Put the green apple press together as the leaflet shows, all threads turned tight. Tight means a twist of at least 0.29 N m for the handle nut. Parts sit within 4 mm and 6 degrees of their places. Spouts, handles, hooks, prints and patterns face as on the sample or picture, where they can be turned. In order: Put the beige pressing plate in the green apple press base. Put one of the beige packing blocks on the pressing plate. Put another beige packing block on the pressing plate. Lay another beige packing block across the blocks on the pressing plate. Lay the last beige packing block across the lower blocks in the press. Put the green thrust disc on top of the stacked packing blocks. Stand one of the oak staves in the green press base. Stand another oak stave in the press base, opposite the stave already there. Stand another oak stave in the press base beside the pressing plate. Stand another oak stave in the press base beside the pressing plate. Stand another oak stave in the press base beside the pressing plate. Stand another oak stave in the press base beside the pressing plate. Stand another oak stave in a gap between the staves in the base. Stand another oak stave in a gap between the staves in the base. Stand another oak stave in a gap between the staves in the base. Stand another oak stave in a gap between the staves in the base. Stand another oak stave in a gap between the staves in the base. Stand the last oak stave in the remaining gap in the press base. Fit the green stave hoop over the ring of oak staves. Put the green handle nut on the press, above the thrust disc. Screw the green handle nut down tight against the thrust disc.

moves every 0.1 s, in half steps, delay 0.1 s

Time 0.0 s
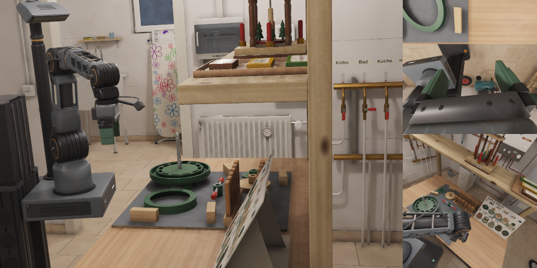C513 R426597640500600500500500400094e377540709

hold
B503500494
B509500479
B516499460
B522499447
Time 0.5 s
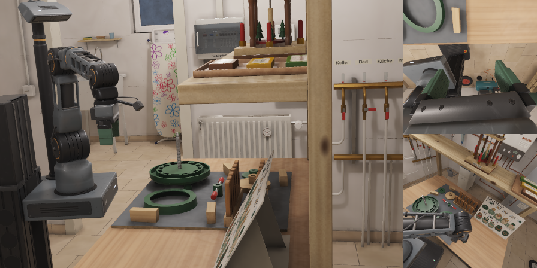C513 R426597638500600500496500400094e378540708

R499500498 B524499445
B520499454
B513500469
hold
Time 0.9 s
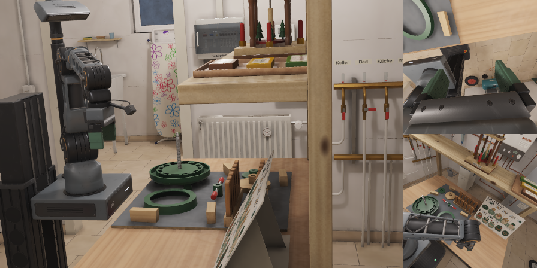C513 R422597628500600500481500402094e386540704

R501500502
hold
hold
hold
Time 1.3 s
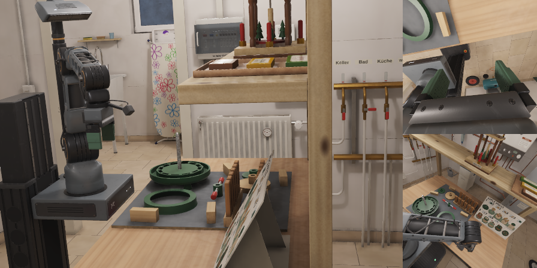C513 R422597627500600500480500402094e387540704

hold
hold
R500494500e500494500
R500478500e500478500
R500462500e500464500
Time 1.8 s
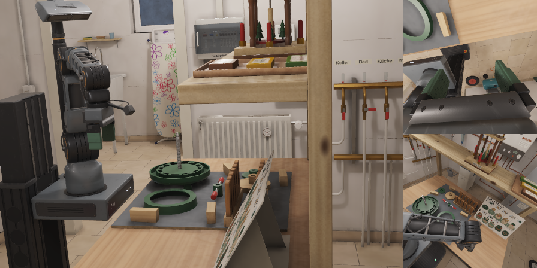C513 R422596628500600500480500402094e387540704

R500452500e500458500
R500448500e500458500
R500452500e500458500
R500464500e500458500
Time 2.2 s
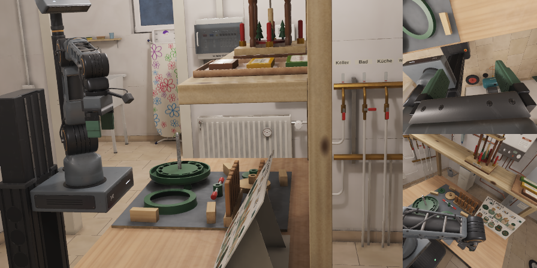C513 R422587628500600500480500402094e387531704

R500480500e502466499
hold
R500502500
hold
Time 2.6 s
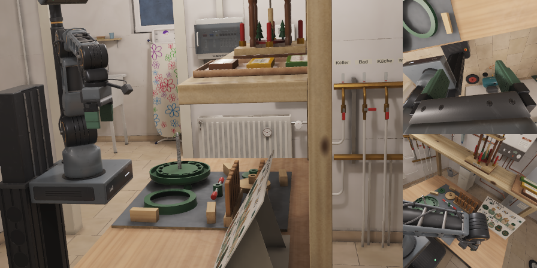C513 R422582627500600500480500402094e387525704

hold
hold
E511503
E534510
E556516
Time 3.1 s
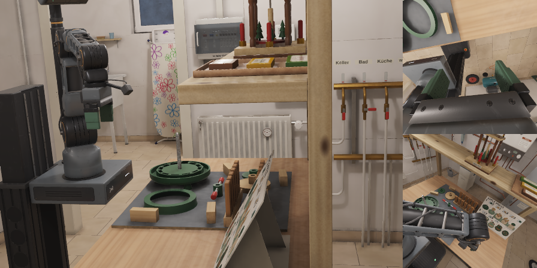C513 R422582627500600500480500402094e387525704

E562518
E546514
hold
hold
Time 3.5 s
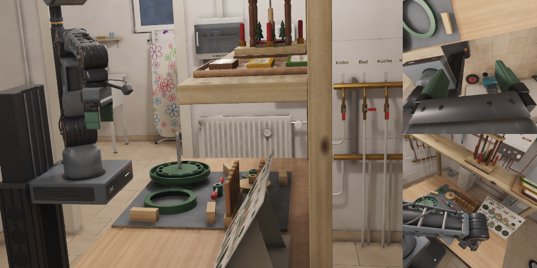C513 R422582627500600500480500402094e387525704

hold
hold
hold
hold
R511504509499496503462
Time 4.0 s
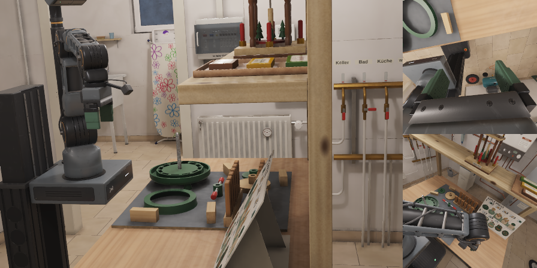C513 R422582627500600500480500402094e387525704

R526508519499490504500
R546516535498480507500
R563524546495472510500
R575528557495466510500
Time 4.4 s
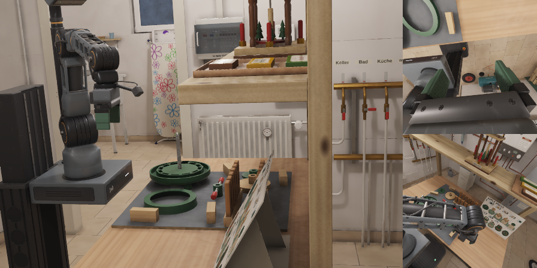C513 R429584633496600498491498400091e387525705

R578530560496466512500
R580530559496466512500
R580530561496464512500
R580530561496464512500
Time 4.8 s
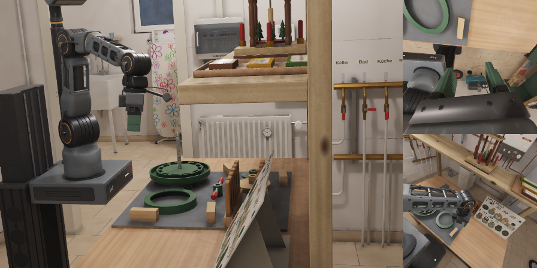C513 R446591645488599492516494402056e390525705

R580530561496464512500
R582530558496464512500
R582532558496464512500
R582530558496466512500
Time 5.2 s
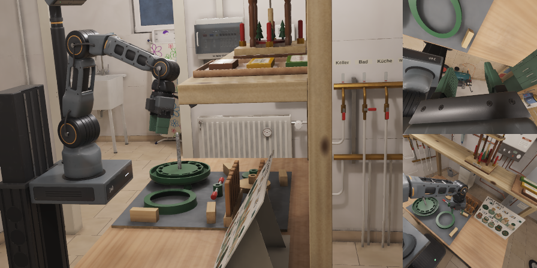C513 R463597659482597484543493410056e398526703

R580530559496466512500
R582530558496466512500
R580532559496464512500
R582534558495464510500
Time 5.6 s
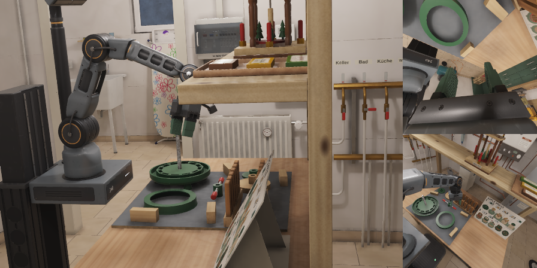C513 R480603671478594475565495424056e412530703

R579538557495464510500
R578542555493464509500
R578546553492464507500
R575550552491464505500
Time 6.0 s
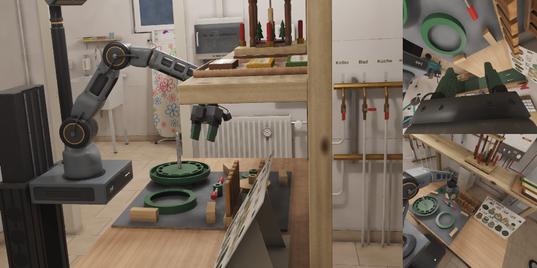C513 R497612684478591464583498444056e427537707

R572554549489466506500
R572560549487464505500
R571562547488464502500
R571562547488464502500
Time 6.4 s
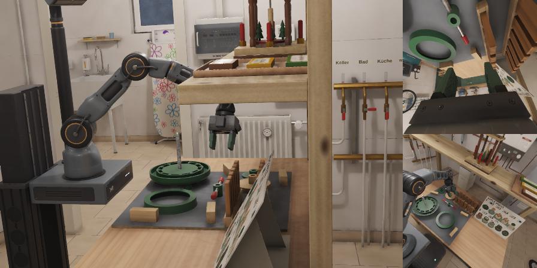C513 R512624695486586452595498468056e440548713

R571562545488464502500
R573564545488464502500
R571562545488464502500
R569560546488466502500
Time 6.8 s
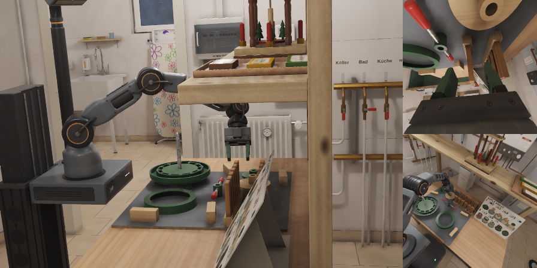C513 R528637706498582442600498494056e451563721

R563554542488468502500
R548542530492476501500
R531526517496484499500
R515512506
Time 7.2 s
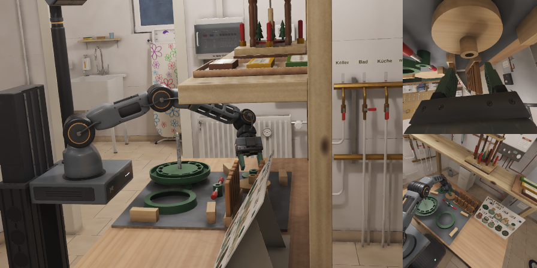C513 R539647714508577437599500513056e457580727

hold
hold
hold
hold
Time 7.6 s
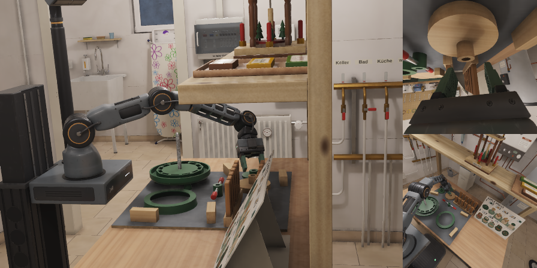C513 R540648715510577437599500516056e458583728

R499510503
R496520508499500498500
R496532508
R497538503
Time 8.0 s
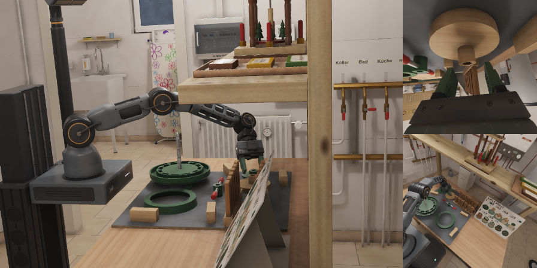C513 R540651716511577437599499516056e458583728

R497536499
R500528500
R500516500
R500506500
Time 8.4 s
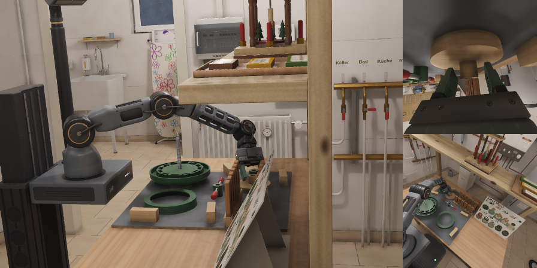C513 R540658716511577437599499516056e459587729

hold
R500498500500500500467
R500500500
hold
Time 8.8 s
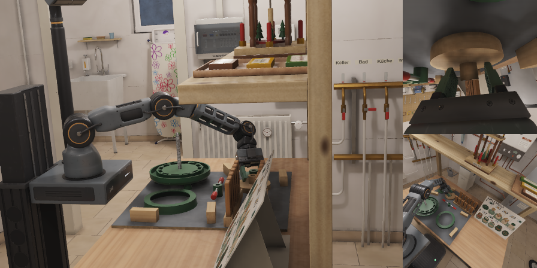C513 R540658716511577437599499516056e459588729

hold
hold
hold
hold
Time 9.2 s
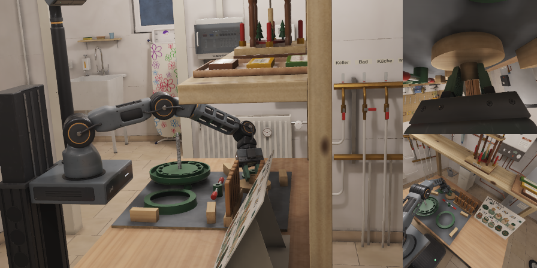C513 R540658716511577437599499516032e459588729

hold
R500498500
R500484500
R494464502
R476444510
R457432521
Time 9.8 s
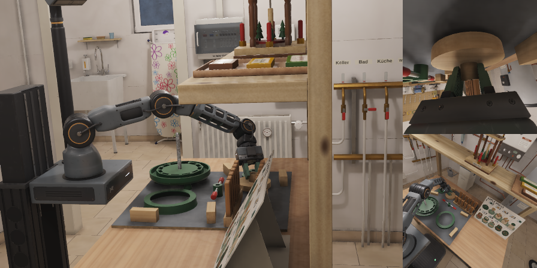C513 R539655716511577437599499516031e458585729

R440424529
R428422531
R424420533
R425420534
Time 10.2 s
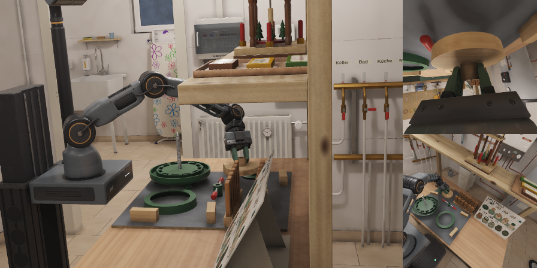C513 R528640721511577437599499516031e450565730

R425422534
R425420534
R425420534
R425420534499502503500
